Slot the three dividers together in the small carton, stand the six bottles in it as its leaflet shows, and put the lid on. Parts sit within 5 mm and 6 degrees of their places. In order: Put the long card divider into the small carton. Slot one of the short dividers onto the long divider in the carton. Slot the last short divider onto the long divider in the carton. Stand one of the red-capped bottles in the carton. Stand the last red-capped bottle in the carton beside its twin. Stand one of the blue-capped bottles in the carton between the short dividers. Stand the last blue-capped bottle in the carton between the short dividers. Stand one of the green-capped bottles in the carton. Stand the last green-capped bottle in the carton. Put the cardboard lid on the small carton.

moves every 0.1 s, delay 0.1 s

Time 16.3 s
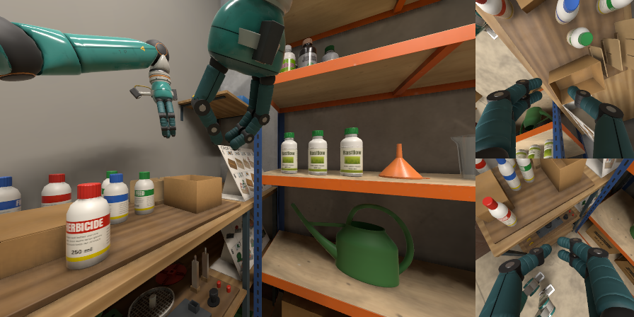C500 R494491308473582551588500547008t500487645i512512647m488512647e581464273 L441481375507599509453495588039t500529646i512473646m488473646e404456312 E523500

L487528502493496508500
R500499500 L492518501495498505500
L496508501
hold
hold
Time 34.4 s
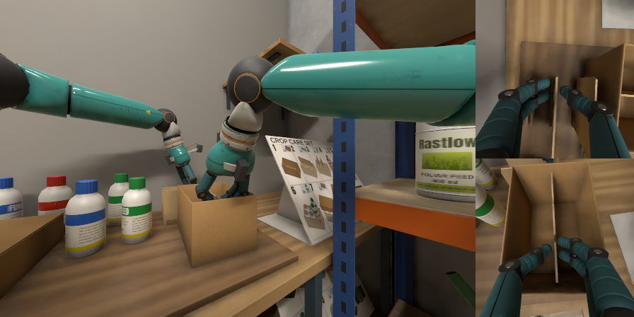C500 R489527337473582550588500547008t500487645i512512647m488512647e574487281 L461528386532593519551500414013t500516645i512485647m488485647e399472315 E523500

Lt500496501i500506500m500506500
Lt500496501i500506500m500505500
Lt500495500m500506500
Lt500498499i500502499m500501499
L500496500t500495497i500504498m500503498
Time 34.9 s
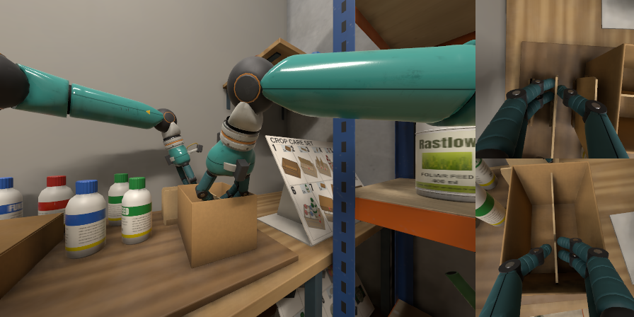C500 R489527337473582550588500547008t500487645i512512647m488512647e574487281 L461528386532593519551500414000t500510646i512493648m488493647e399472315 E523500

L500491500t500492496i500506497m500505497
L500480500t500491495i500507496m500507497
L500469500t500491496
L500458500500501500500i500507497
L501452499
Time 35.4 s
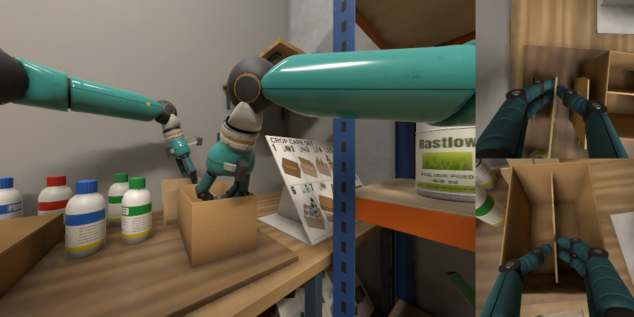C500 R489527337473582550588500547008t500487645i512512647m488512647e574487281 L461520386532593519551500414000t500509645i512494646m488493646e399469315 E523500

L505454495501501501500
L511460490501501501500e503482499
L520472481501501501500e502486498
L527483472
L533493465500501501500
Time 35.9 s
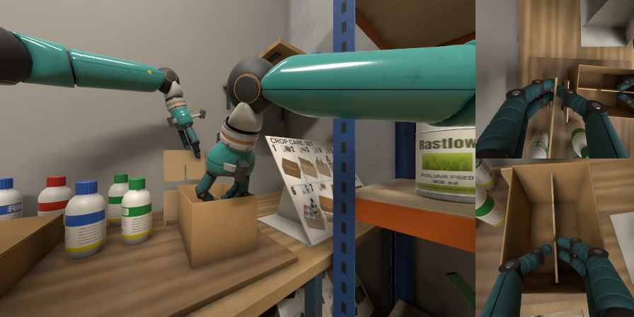C500 R489527337473582551588500547008t500487645i512512647m488512647e574487280 L466498382531593520549502413000t500509645i512494647m488493646e401461314 E523500

L536495463
L535498464501501500500
L531499469501501500500
L522499478
L514500486
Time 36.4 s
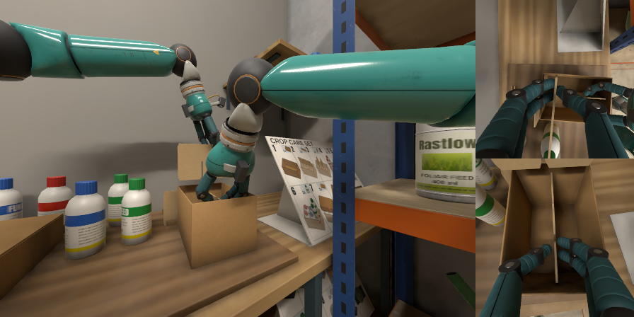C500 R489527337473582550588500547008t500487645i512512647m488512647e574487280 L484496364531593522548505413000t500509645i512494647m488493646e403460315 E523500

L506500493
L502500498500501500500
hold
L500500500
hold
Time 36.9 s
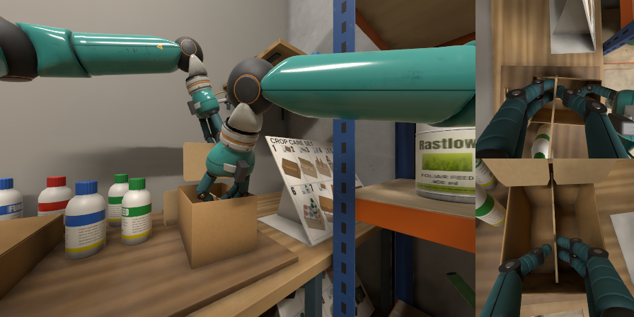C500 R489527337473582550588500547008t500487645i512512647m488512647e574487280 L488496360531593521547505412000t500509645i512494647m488493646e404460316 E523500

L500502500
L500505500500499500500
L500510500500498500500
L500513500
L500515500
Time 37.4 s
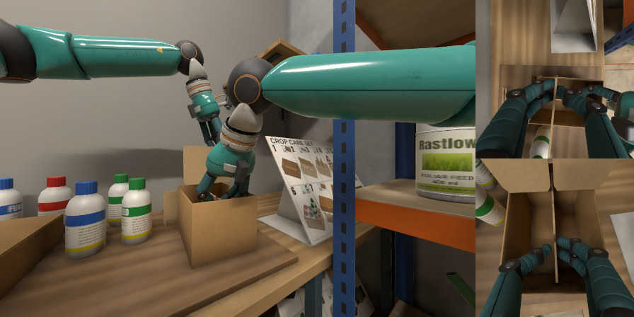C500 R489527337473582550588500547008t500487645i512512647m488512647e574487280 L488499360530593522549505413000t500509645i512494647m488493646e404460316 E523500

L500516500
L500517500e497502499
L500518500
L501523500
L500530500500499500500
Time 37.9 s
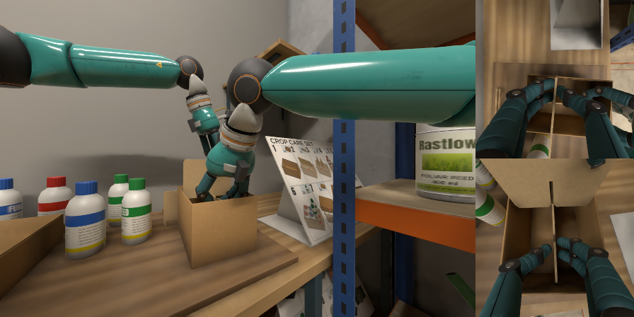C500 R489527337473582551588500547008t500487645i512512647m488512647e574487280 L488507360530593522549505413000t500509645i512494647m488493646e403462316 E523500

L500533500
L500534500
L500531500
L500524500
L500514500
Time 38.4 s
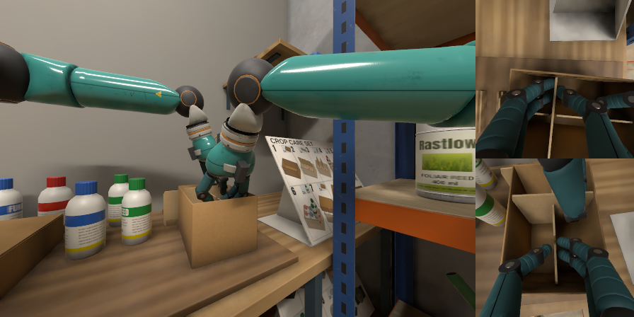C500 R489527337473582550588500547008t500487645i512512647m488512647e574487280 L488525360530593522549505413000t500509645i512494647m488493646e402469316 E523500

L500507499
hold
L500501500
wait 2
Rt500497500i500503500m500503500 L500500500t500496499i500503499m500504499
R500499500 L500499500t500501500i500501500m500501500
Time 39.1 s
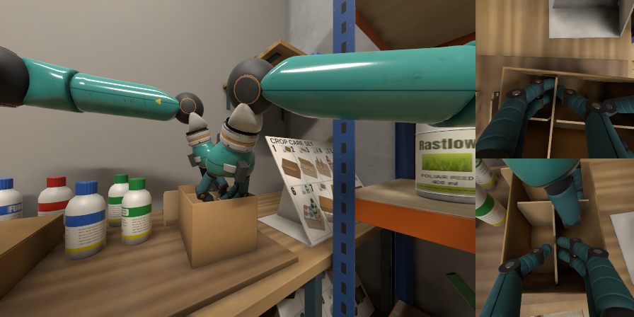C500 R489527337473582550588500547008t500487645i512512647m488512647e574487280 L488528360530593522549505413000t500509645i512494647m488493646e402470317 E523500

R500498500i500503500m500503500 L500498500t500501500i500498500m500498500
R500497500 L500498500t500503500i500497500m500497500
R500497500 L500496500t500503500i500496500m500496500
R500494500 L500492500t500506500i500493500m500494500
R500487500 L500484500t500504500
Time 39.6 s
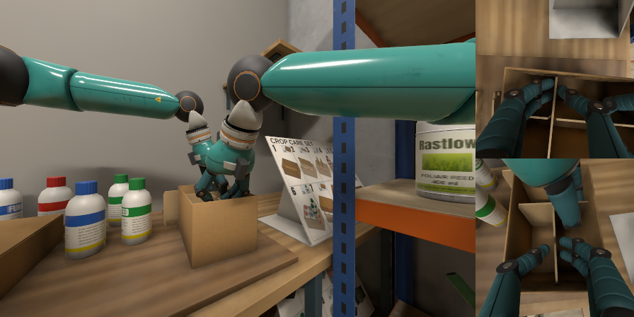C500 R489526337473582550588500547014t500484645i512515647m488515647e574487280 L488527360530593522549505413006t500513646i512490647m488489647e402470316 E523500

R500478499e501485501 L499476501i500495500m500496500
R503470495e503480501 L493472501498500502500
R506465492501501500500e506479499 L485473503497500504500e499486497
R509460487501502501500e508478498 L474478505495500506500
R512456483501503501500e511476496 L463483507494500509500
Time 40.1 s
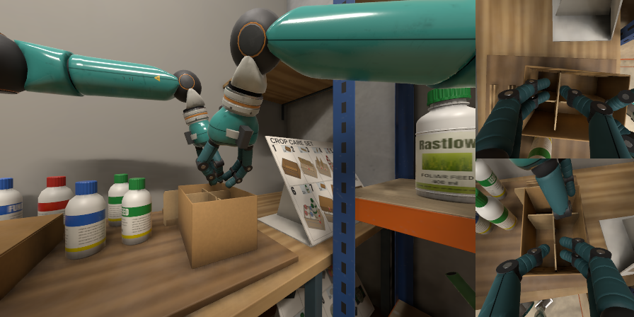C500 R491512335473581552589500546014t500484645i512515647m488515647e575479281 L483514361527594520549504413014t500516646i512485647m488485647e402465315 E523500

R515457479501503501500e514476494 L455492508492500511500
R517456477501503500500 L452496509491499512500
R519459474501504500500 L453502508491499512500
R521461472501504501500 L459504507493499510500
R522462470500503501500 L470505505495500508500
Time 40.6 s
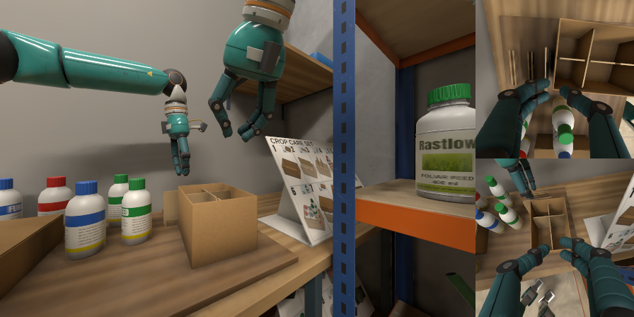C500 R500489323476580555592500540014t500484645i512516647m488515647e583466277 L459511364508600505550500413014t500516646i512484647m488485647e399462313 E523500

R522462470500503500500 L481504504497500505500
R522462470501503500500 L491502502
R522462470501503500500
R520466472501503500500 L500500500500500501500
R517471476501503501500e511479485
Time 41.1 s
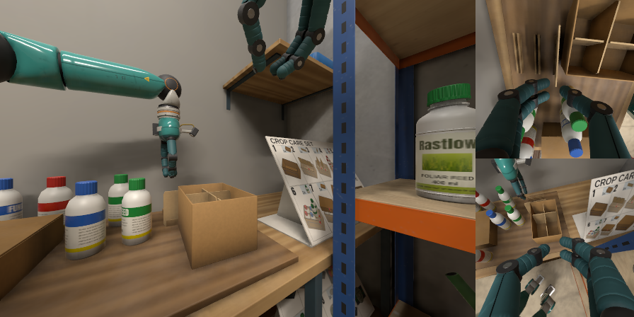C500 R513468307478578559594500535014t500484645i512516647m488515647e592455270 L451512365502600501550500414014t500516646i512484647m488485647e398462312 E523500

R513479484 L501500500
R508487490
R504493495
hold
hold
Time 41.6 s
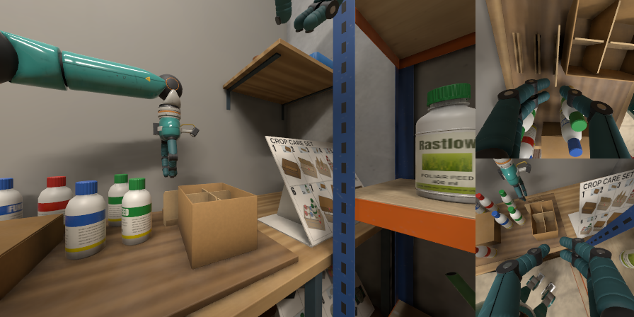C500 R518460300479577560594500533014t500484645i512516647m488515647e596448265 L451512365501600501550500414014t500516646i512484647m488485647e398462313 E523500

hold
L500502500
L501506500
L501512500
L502517499
L502522499
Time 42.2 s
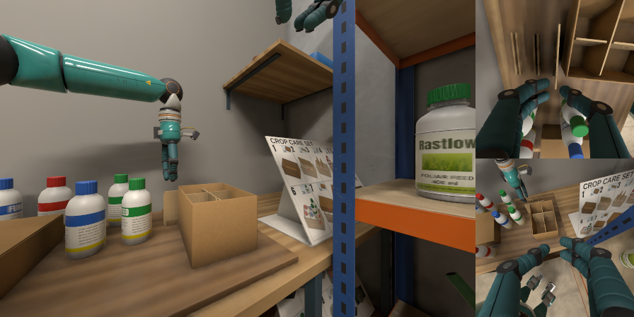C500 R518460300479578559594500533014t500484645i512516647m488515647e596448265 L452516365501600501550500414014t500516646i512484647m488485647e398463313 E523500

L501524500
L500523500
L500519500
L500512500
L500506500
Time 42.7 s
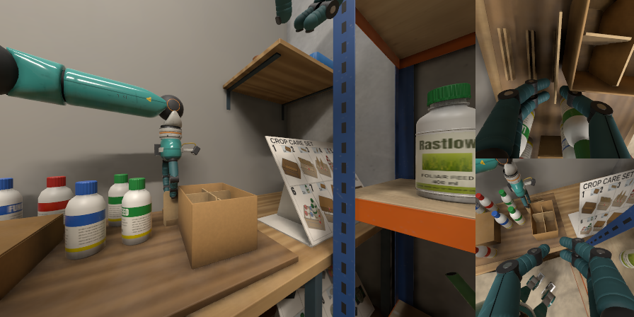C500 R518460300479578559594500533014t500484645i512516647m488515647e596448265 L452527365501600501550500413014t500516646i512484647m488485647e398467313 E523500

L500503500e499498499
L500501500500499500500e500495499
Le499499499
L500499500
hold
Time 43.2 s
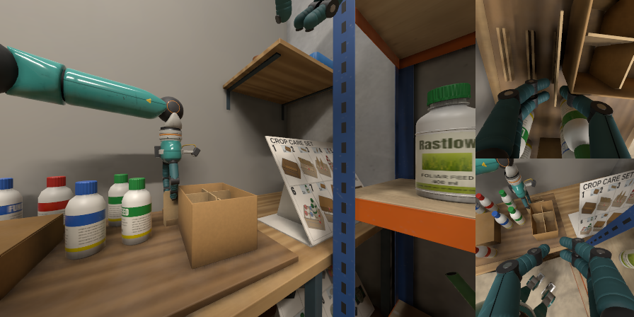C500 R518460300479578559594500533014t500484645i512516647m488515647e596448265 L452528365501600501551500414014t500516646i512484647m488485647e398466313 E523500

hold
hold
Lt500495500i500506500m500505500
hold
Lt500495500i500506500m500506500
Lt500495500i500506500m500506500
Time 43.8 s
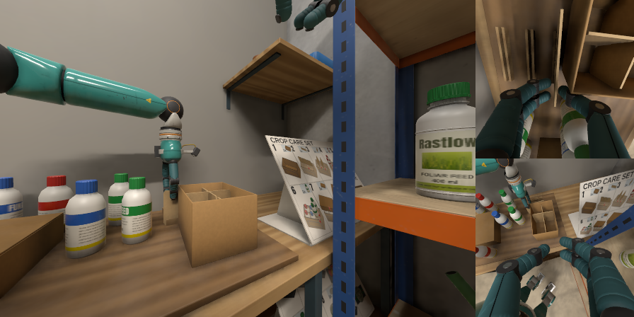C500 R518460300479578559594500533014t500484645i512516647m488515647e596448265 L452527365501600501551500414008t500513646i512488647m488488647e398466313 E523500

Lt500495500i500506500m500506500
Lt500495500m500505500
L500498500t500497498i500503498m500502498
L500495500t500494496i500505497m500504497
L500486500t500491495i500506496m500506496
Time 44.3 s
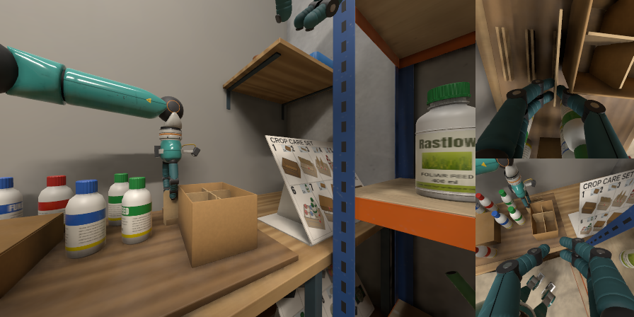C500 R518460300479578559594500533014t500484645i512516647m488515647e596448265 L452527365501600501551500414000t500509646i512492648m488492648e398466313 E523500

L500475500500501500500t500492496
L500463500t500492496i500507497
L500454500501501500500m500506498
L500449500501501501500t500492497
L501447500e509482501
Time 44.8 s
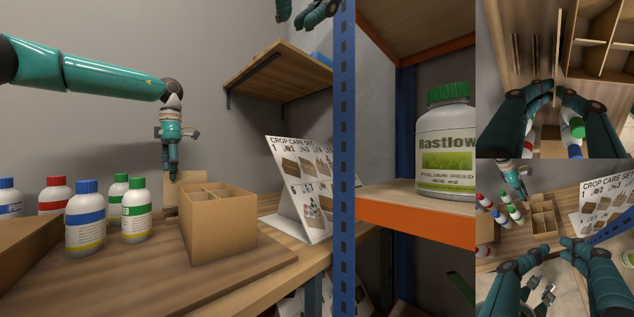C500 R518460300479578559594500533014t500484645i512516647m488515647e596448265 L452512365501600502550501413000t500508645i512493646m488493646e398462313 E523500

L504452496500501501500
R500500500500501500500 L509461491501501500500
L516477483501501501500
L525491474501502501500
L531503467
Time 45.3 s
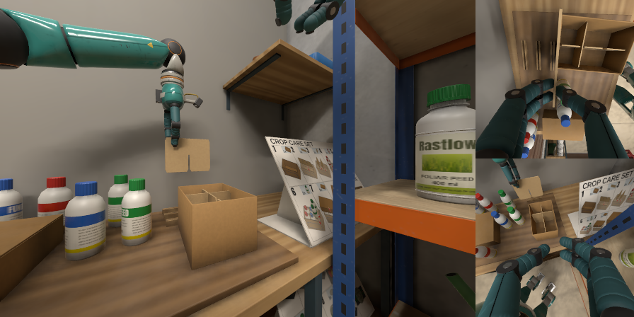C500 R518460300479578560595500532014t500484645i512516647m488515647e596448265 L456490361500600503549503413000t500508645i512493646m488492647e402455313 E523500

L535509463
L534511463500501500500
L531511467e512499506
L525508473500501500500e512496505
L517505481
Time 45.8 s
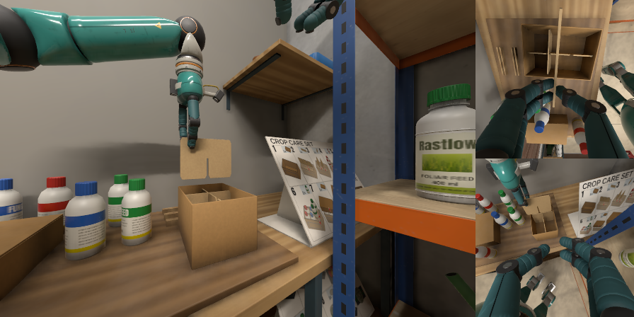C500 R518460300479578560595500532014t500484645i512516647m488515647e596448265 L473494343500600505547504412000t500508645i512493646m488492647e406455315 E523500

L510502490500500500500
hold
hold
L500500500
hold
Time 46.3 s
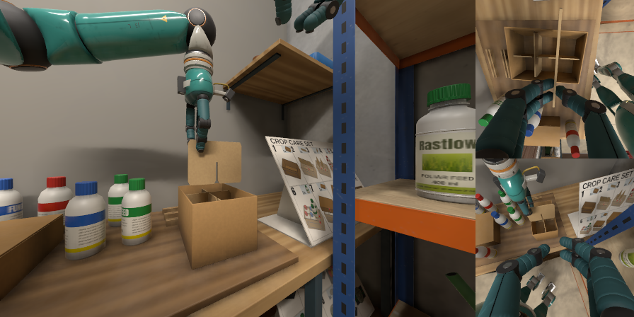C500 R518460300480578560595500532014t500484645i512516647m488515647e596448265 L478496338499600505546505412000t500508645i512493646m488492647e409454317 E523500

L500501500
L500503501
L500506502
L500510502
L500514501
L500515500
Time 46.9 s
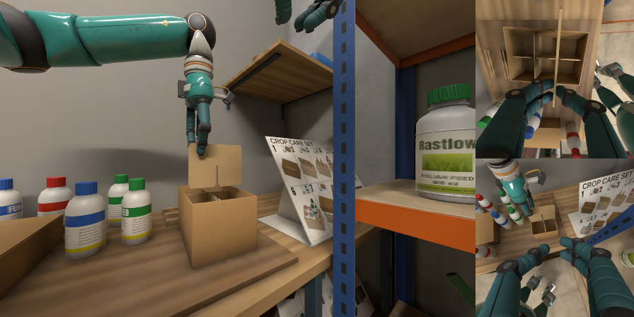C500 R518460300480578560595500532014t500484645i512516647m488515647e596448265 L478498338499600505546505411000t500508645i512493646m488492647e409456317 E523500

L500516500
L500517500500499500500
L500521500
L500526500
L500531500
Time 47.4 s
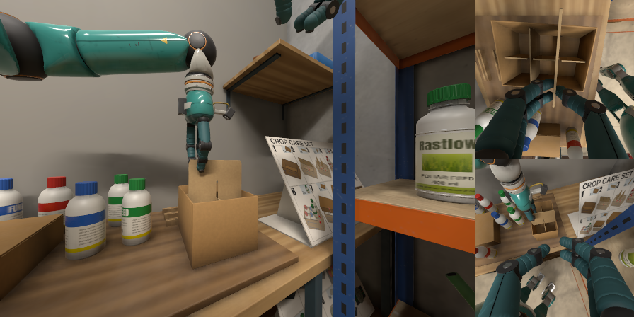C500 R518460300480578560595500532014t500484645i512516647m488515647e596448265 L478508338499600505547505412000t500508645i512493647m488492647e408459317 E523500

L500535500
L500533500
L500527500
L500518500e499502500
L500510500e500500500
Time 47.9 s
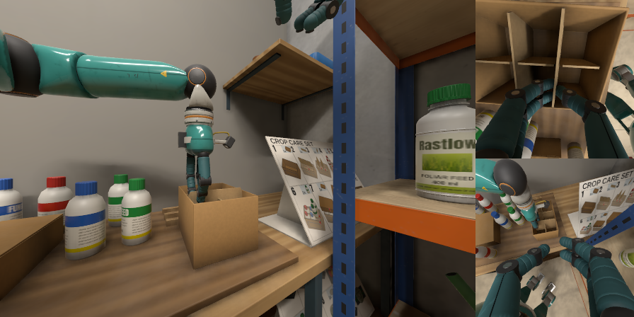C500 R518460300480578560595500532014t500484645i512516647m488515647e596448265 L478524338499600504547505412000t500508645i512493646m488492647e407466318 E523500

L500504501
hold
hold
hold
Li500505498m500507497
L500500499500497500500
